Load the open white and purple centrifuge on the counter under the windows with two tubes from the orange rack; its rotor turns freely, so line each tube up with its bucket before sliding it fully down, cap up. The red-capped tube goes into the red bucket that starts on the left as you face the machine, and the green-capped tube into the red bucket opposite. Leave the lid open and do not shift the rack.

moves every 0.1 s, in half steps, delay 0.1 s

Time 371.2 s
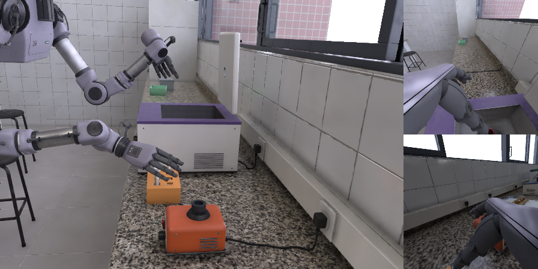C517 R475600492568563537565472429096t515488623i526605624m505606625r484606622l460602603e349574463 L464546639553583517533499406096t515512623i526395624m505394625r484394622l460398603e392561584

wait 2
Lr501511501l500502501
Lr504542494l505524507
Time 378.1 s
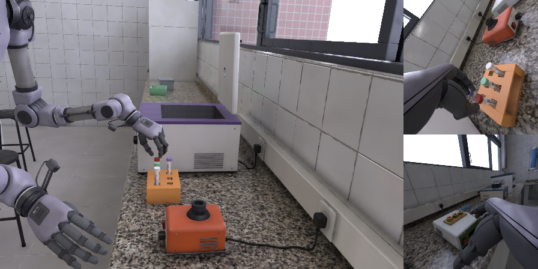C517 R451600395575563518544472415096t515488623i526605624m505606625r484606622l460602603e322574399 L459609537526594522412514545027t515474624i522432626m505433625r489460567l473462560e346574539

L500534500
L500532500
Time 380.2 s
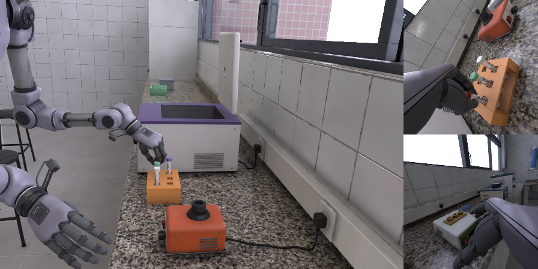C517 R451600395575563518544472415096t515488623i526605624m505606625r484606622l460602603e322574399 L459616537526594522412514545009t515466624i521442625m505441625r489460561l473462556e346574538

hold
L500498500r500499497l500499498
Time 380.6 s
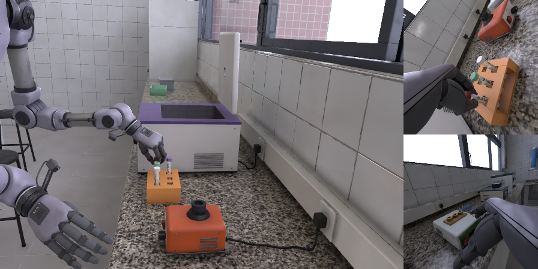C517 R451600395575563518544472415096t515488623i526605624m505606625r484606622l460602603e322574399 L459614537526594522412514545009t515466624i521442626m505441625r488459558l473462553e346574538

L500442500
L500422500r500499498l500499498
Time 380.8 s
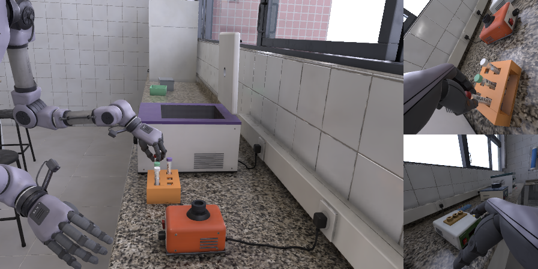C517 R451600395575563518544472415096t515488623i526605624m505606625r484606622l460602603e322574399 L459609537526594522412514545009t515466624i521442626m505441625r488459557l473461553e346574539

L503404501
L501392502
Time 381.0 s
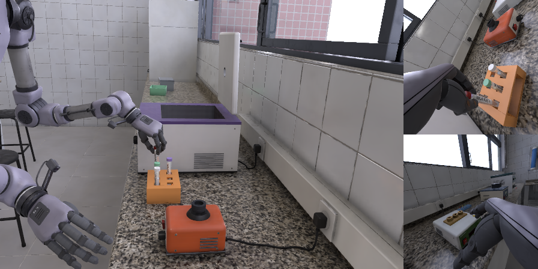C517 R451600395575563518544472415096t515488623i526605624m505606625r484606622l460602603e322574399 L459599537526594522412514545009t515466624i521442626m505441625r488458556l472461551e347573542

L502386506498496501500
L504388514498492501500
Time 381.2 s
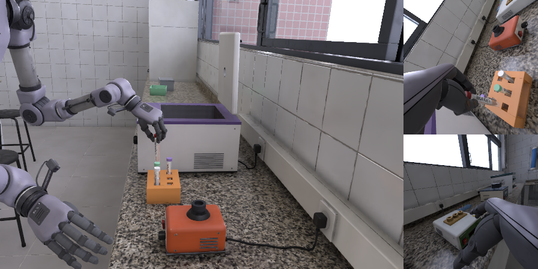C517 R451600395575563518544472415096t515488623i526605624m505606625r484606622l460602603e322574399 L459587537526594522411514544009t515466624i521442626m505441625r488458556l472460551e351572546

L508390523499490503500
L512396536499488503500
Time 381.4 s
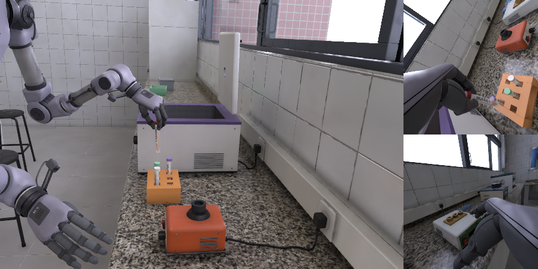C517 R451600394575563518544472415096t515488623i526605624m505606625r484606622l460602603e322574399 L460572540524594522409514540009t515466624i521442626m505441625r488458556l472460551e356570551

L515402552499484503500
L519412569499482503500
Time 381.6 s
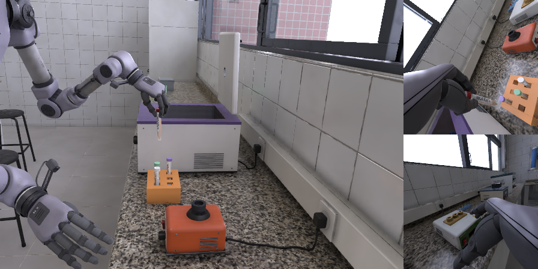C517 R451600394575563518544472415096t515488623i526605624m505606625r484606622l460602603e322574399 L461565545522595523407513535009t515466624i521442626m505441625r488458556l472460551e362564561

L522428584499480503500
L523446593499480503500
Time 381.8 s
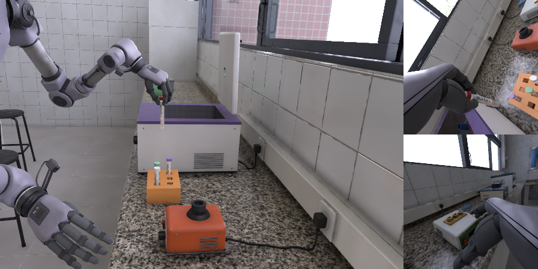C517 R451600395575563518544472415096t515488623i526605624m505606625r484606622l460602603e322574399 L463557553520595525405512529009t515466624i521442626m505441625r488458556l472460551e366554575

L526464600498478501500
L529476605498478501500
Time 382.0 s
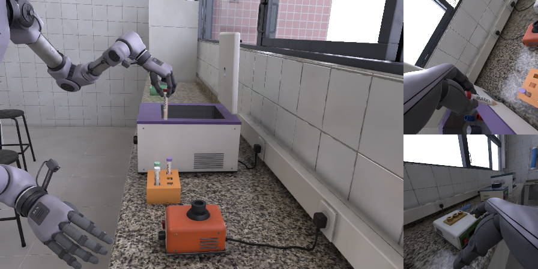C517 R451600395575563518544472415096t515488623i526605624m505606625r484606622l460602603e321574399 L466552564517595526403512521009t515466624i521442626m505441625r488458556l472460551e365539589

L529488608499478503500
L530494610499478503500
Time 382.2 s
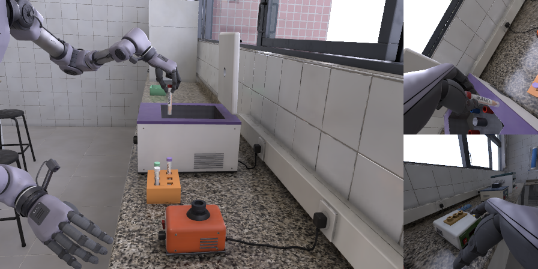C517 R451600395575563518544472415096t515488623i526605624m505606625r484606622l460602603e321574399 L470551579513596527401510511009t515466624i521442626m505441625r488458556l472460551e364526597

L530498607498478501500
L530500607500480500500
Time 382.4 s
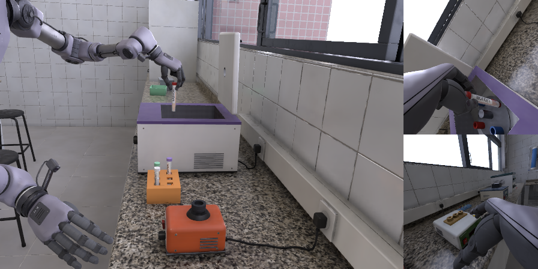C517 R451600395575563518544472415096t515488623i526605624m505606625r484606622l460602603e322574399 L472551587510596527401509505009t515466624i521442626m505441625r488458556l472460551e365519600

L529504608501482502500
L528506611501482502500
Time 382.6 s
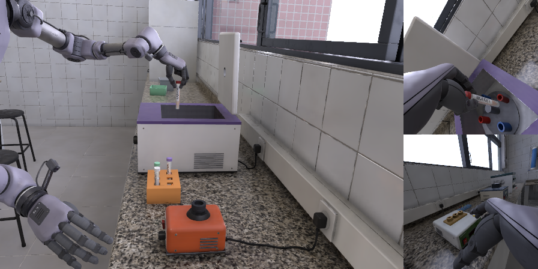C517 R451600395575563518544472415096t515488623i526605624m505606625r484606622l460602603e321574399 L475551599508596527400509498009t515466624i521442626m505441625r488458556l472460551e367521599

L528512607501486502500
L528522607501488502500
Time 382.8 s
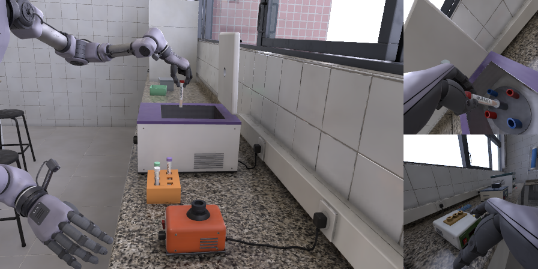C517 R451600395575563518544472415096t515488623i526605624m505606625r484606622l460602603e322574399 L478552611506596527401508492009t515466624i521442626m505441625r488458556l472460551e371525596

L528536599500492500500
L526550590502496499500
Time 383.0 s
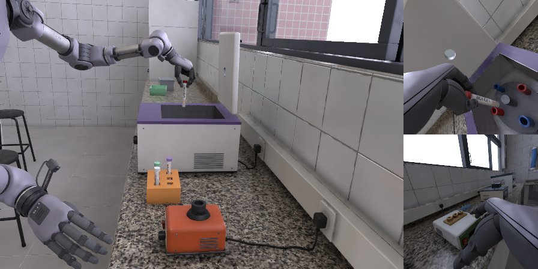C517 R451600395575563518544472415096t515488623i526605624m505606625r484606622l460602603e322574399 L481555622504596526401508489009t515466624i521442626m505441625r488458556l472460551e376528592

L519564569503498501500
L513570544
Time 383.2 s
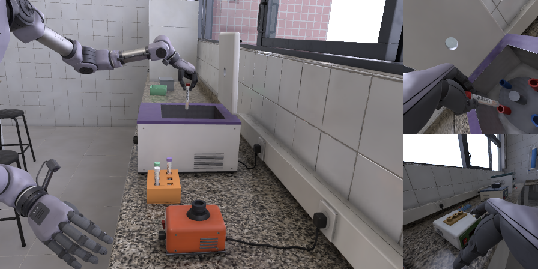C517 R451600395575563518544472415096t515488623i526605624m505606625r484606622l460602603e322574399 L483563631504596526401507487009t515466624i521442626m505441625r488458556l472460551e381531589

L508568523
L503556508
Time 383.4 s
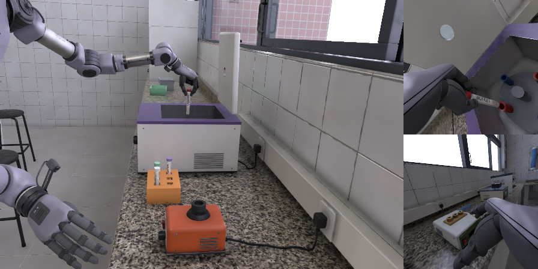C517 R451600395575563518544472415096t515488623i526605624m505606625r484606622l460602603e322574399 L484569633504596527401507487009t515466624i521442626m505441625r488458556l472460551e384533586

L503540501
L502524499
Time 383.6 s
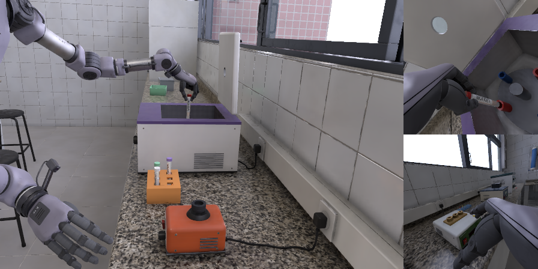C517 R451600394575563518544472415096t515488623i526605624m505606625r484606622l460602603e322574399 L484573634504596527401508488009t515466624i521442626m505441625r488458556l472460551e385535584

hold
hold
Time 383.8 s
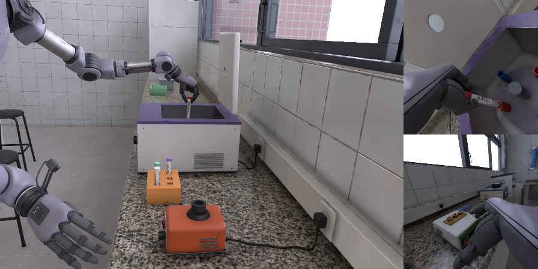C517 R451600395575563518544472415096t515488623i526605624m505606625r484606622l460602603e322574399 L484575633504596527401508488009t515466624i521442626m505441625r488458556l472460551e385536584

L500500500
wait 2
L503502505
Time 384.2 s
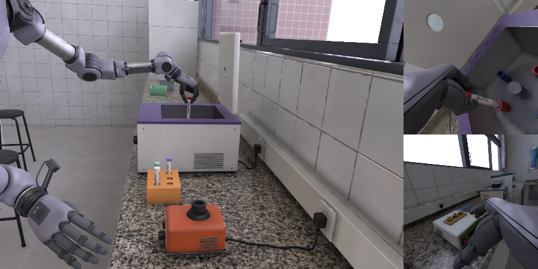C517 R451600395575563518544472415096t515488623i526605624m505606625r484606622l460602603e322574399 L484575633504596527401508488009t515466624i521442626m505441625r488458556l472460551e385536584

L507506510
L504506507
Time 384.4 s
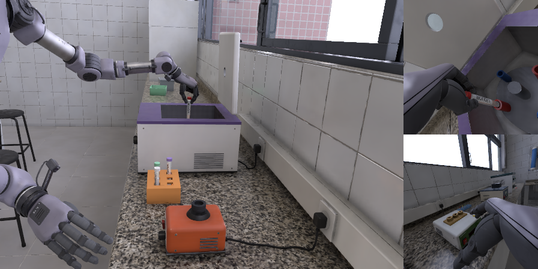C517 R451600395575563518544472415096t515488623i526605624m505606625r484606622l460602603e322574399 L484575634504596528401508488009t515466624i521442626m505441625r488458556l472460551e386536583

L501508502
L500510500
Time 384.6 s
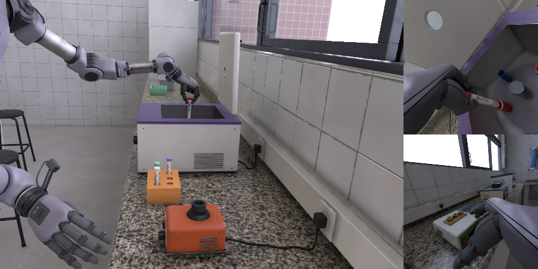C517 R451600395575563518544472415096t515488623i526605624m505606625r484606622l460602603e322574399 L485576635504596528401508488009t515466624i521442626m505441625r488458556l472460551e387536583

L500510500
L500514500
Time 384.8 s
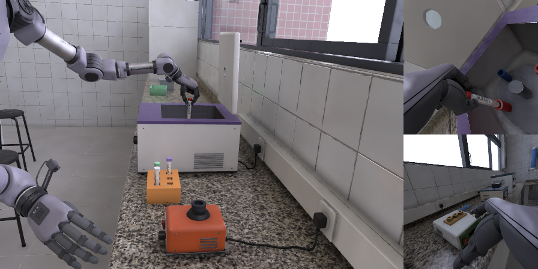C517 R451600395575563518544472415096t515488623i526605624m505606625r484606622l460602603e322574399 L485577635504596527401508488009t515466624i521442626m505441625r488458556l472460551e387536582

L499518498502500499500
L499514498
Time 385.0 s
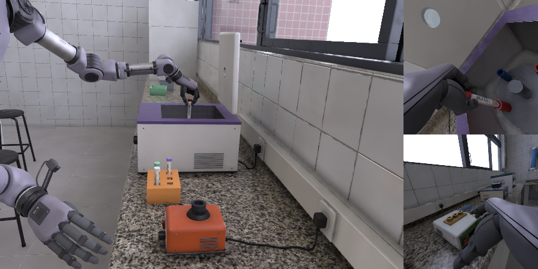C517 R451600395575563518544472415096t515488623i526605624m505606625r484606622l460602603e322574399 L485579635504596528401508488009t515466624i521442626m505441625r488458556l472460551e387537582

hold
hold
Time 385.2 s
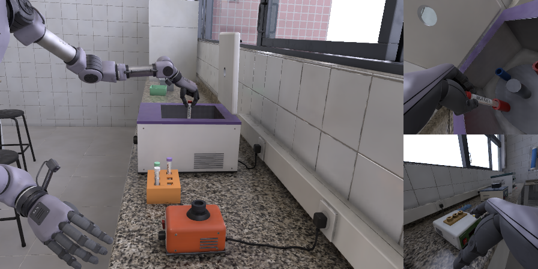C517 R451600394575563518544472415096t515488623i526605624m505606625r484606622l460602603e322574399 L485580634504596528401508488009t515466624i521442626m505441625r488458556l472460551e387537582

hold
L501512497502500499500
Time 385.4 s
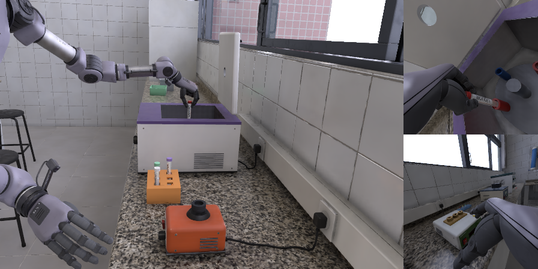C517 R451600395575563518544472415096t515488623i526605624m505606625r484606622l460602603e322574399 L485580635504596528401508488009t515466624i521442626m505441625r488458556l472460551e387537582

L499526496503500498500
L497540492506500498500
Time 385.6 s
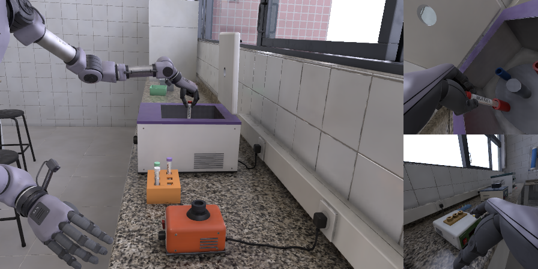C517 R451600395575563518544472415096t515488623i526605624m505606625r484606622l460602603e322574399 L485582634505595529401509488009t515466624i521442626m505441625r488458556l472460551e386538581

L496546493506500498500
L498542497
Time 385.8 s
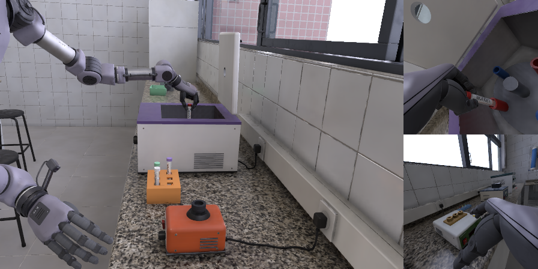C517 R451600394575563518544472415096t515488623i526605624m505606625r484606622l460602603e322574399 L484587634506595531401510488009t515466624i521442626m505441625r488458556l472460551e386541579

L499534498502500499500
L502522499502500499500
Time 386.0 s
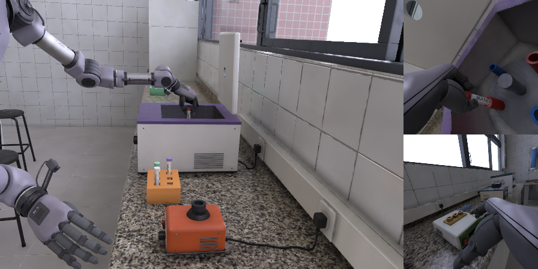C517 R451600395575563518544472415096t515488623i526605624m505606625r484606622l460602603e322574399 L484591633506595532401510488009t515466624i521442626m505441625r488458556l472460551e386542578

L500514500
L500506500
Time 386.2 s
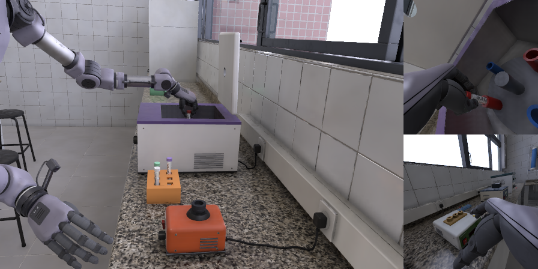C517 R451600395575563518544472415096t515488623i526605624m505606625r484606622l460602603e322574399 L484592633506594532401511488009t515466624i521442626m505441625r488458556l472460551e386543577

L500502500
hold
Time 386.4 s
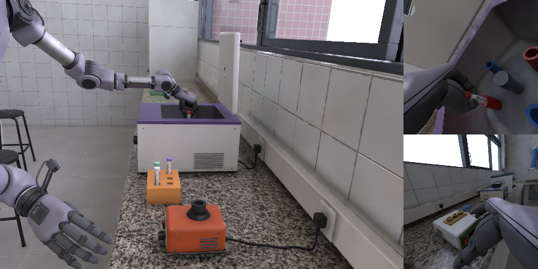C517 R451600395575563518544472415096t515488623i526605624m505606625r484606622l460602603e322574399 L484592633506594532401511488009t515466624i521442626m505441625r488458556l472460551e386543577

hold
Lt501496499i500503499m500502499
Lt500500501i500501500m500501500
Lt500501500i500499500m500499500
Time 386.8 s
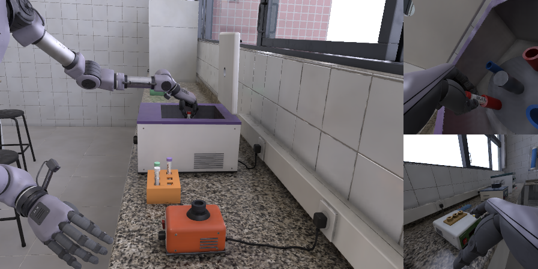C517 R451600395575563518544472415096t515488623i526605624m505606625r484606622l460602603e322574399 L484592633506594532401511488011t515467625i521442626m505441625r488458556l472460551e386543577

Li500499500
Lt500500499i500499500m500498500
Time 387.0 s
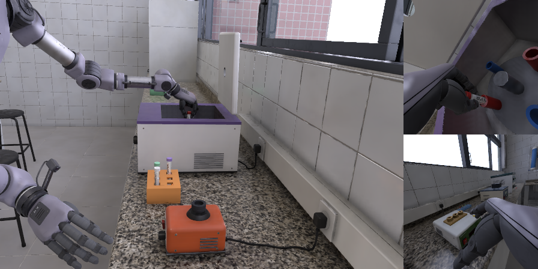C517 R451600395575563518544472415096t515488623i526605624m505606625r484606622l460602603e322574399 L484593633506594532401511488013t515468624i522441626m505440625r488458556l472460551e386543577

Lt500501500i500498500m500498500
Lt500505500i501494500m500495500r500500501
Lt500507500i501491500m500493500r500501505l500501504
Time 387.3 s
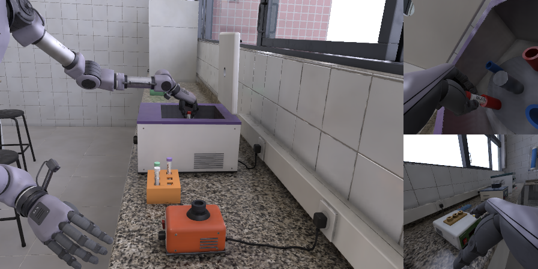C517 R451600395575563518544472415096t515488623i526605624m505606625r484606622l460602603e322574399 L484593633506594532401511488016t515469625i522438626m505438625r488458556l472460551e386543577

Lt500505500i501494500r500501505l501502505
Lr500501505l500502505
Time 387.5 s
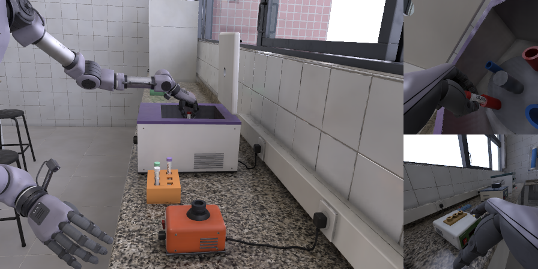C517 R451600395575563518544472415096t515488623i526605624m505606625r484606622l460602603e322574399 L484593633506594532401511488024t515473624i522434626m505434625r488459559l473461553e386543577

Lr500501505l500501504
Lr500501505l500500503
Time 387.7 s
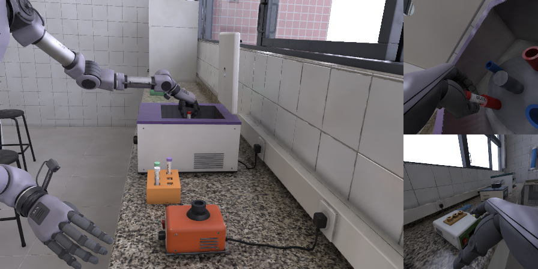C517 R451600395575563518544472415096t515488623i526605624m505606625r484606622l460602603e322574399 L484593633506594532401511488027t515474624i522432626m505432625r489459562l473463557e386543577

L500492500
L500478500
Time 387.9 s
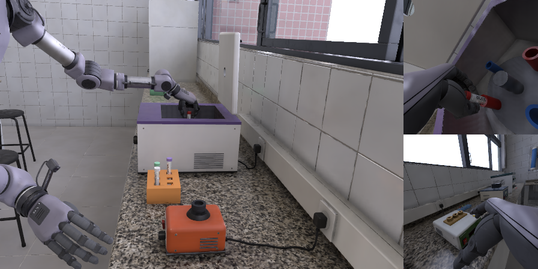C517 R451600394575563518544472415096t515488623i526605624m505606625r484606622l460602603e322574399 L484592633506594532401511488027t515474624i522432626m505432625r489460566l473463559e386542577

L499458498l500500501
L498440494
